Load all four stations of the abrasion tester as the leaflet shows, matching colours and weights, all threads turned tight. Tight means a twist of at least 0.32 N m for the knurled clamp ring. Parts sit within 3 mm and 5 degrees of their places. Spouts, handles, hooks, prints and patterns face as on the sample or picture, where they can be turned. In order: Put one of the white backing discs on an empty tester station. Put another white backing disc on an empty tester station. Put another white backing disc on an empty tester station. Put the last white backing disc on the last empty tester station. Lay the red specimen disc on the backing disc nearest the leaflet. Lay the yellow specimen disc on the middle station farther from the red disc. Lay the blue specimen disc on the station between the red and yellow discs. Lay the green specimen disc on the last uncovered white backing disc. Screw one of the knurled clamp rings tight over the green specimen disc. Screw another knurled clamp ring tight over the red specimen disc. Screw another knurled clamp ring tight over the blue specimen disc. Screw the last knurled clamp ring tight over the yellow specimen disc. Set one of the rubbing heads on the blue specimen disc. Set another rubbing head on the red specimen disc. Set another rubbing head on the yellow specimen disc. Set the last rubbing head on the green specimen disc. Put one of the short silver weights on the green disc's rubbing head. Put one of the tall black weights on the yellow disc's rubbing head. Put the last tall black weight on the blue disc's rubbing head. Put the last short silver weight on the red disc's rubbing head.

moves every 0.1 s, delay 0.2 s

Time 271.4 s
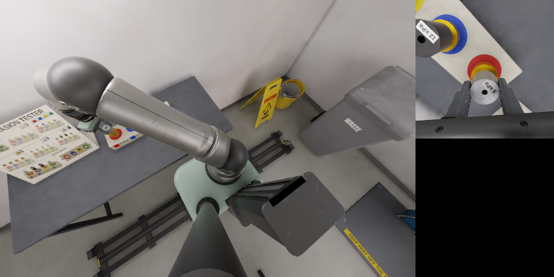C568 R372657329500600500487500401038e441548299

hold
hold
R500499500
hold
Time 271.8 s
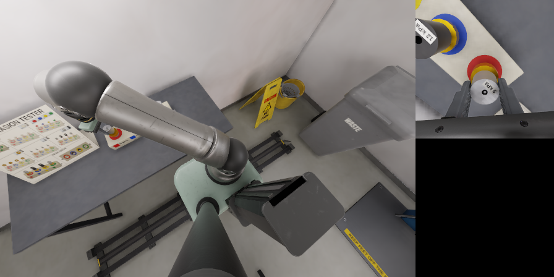C568 R372657329500600500487500401038e440548297

hold
hold
R500500500500500500516
hold
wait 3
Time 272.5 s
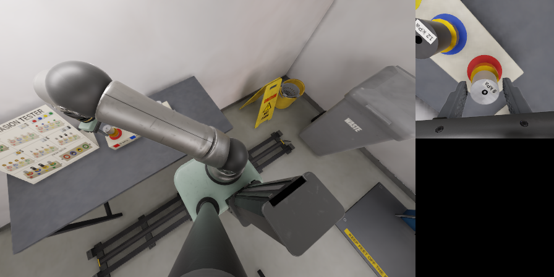C568 R372657329500600500487500401054e440548297

R500493500
R500484499
R503473494
R508465488
R511459483
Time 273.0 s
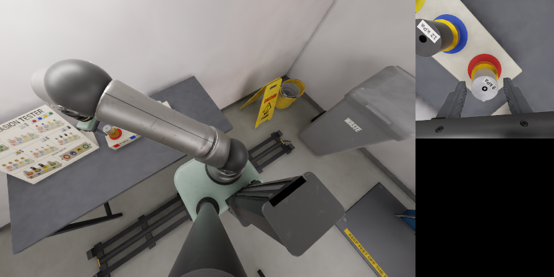C568 R372652328500600500487500401054e443544296

R512459481
R512464481
R511470484
R508477488
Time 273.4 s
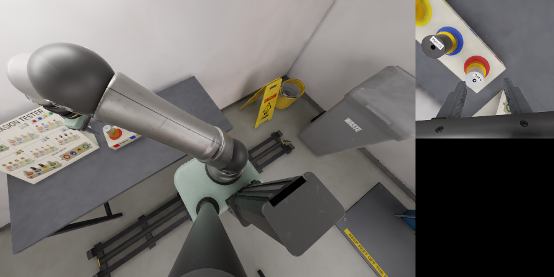C568 R376635321500600500487500401054e452533290

R505484490
R504489492
R504492494
R502496496
